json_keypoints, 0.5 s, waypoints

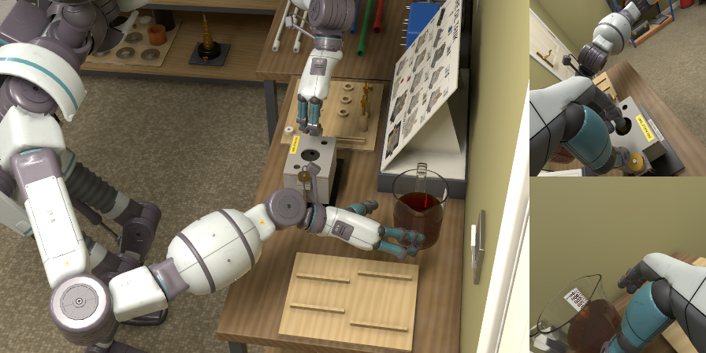R 878 -228 942, 58 65 -50, 75 -67 0, 116, tips 22 -11 153, 30 126 155, 6 126 154. L 672 -3 1023, -1 1 -100, 5 100 1, 34, tips 21 -31 153, 34 -85 155, 9 -86 154. Base. Camera 934 -1412 2238, -19 69 -70, 98 20 -7
{"right": {"points": [808.9, -305.9, 1001.4, 827.5, -182.8, 941.8, 929.3, -273.6, 942.2], "thumb": [21.5, -10.6, 152.8], "index": [29.8, 126.1, 154.8], "middle": [5.8, 126.3, 154.2]}, "left": {"points": [673.8, -4.5, 1142.9, 673.4, 23.7, 1023.2, 670.7, -30.3, 1022.7], "thumb": [21.2, -30.8, 153.0], "index": [33.7, -84.8, 154.7], "middle": [8.6, -85.6, 154.2]}, "base": [0.0, 0.0, 0.000]}

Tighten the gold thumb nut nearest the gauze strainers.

{"right": {"points": [808.6, -306.3, 1001.7, 827.1, -183.2, 942.1, 929.1, -274.1, 942.5], "thumb": [21.4, -10.4, 152.9], "index": [29.8, 126.6, 154.6], "middle": [5.8, 126.7, 154.3]}, "left": {"points": [671.7, -59.9, 1144.5, 656.5, -36.9, 1024.6, 685.5, -82.3, 1024.4], "thumb": [21.1, -30.8, 153.0], "index": [33.7, -84.7, 154.7], "middle": [8.8, -86.0, 153.9]}, "base": [0.0, 0.1, 0.000]}
